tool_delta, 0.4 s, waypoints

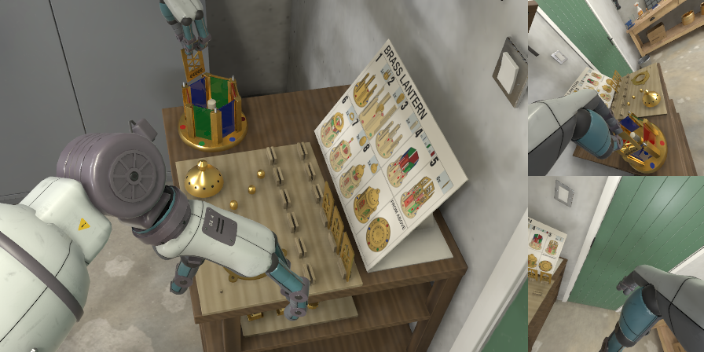R -22 681 405, 0 100 -1, 99 0 -13, 119, tips 21 -14 152, 30 130 154, 6 130 155. L -153 887 1168, 11 99 2, -68 6 73, 0, tips 21 -47 152, 30 -64 154, 6 -66 154. Base. Camera 1109, 1 75 66, 100 -2 0

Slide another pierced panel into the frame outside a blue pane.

R500500500t500500500m500500500 L503500505t502479492i499515494m500507497 B500500500
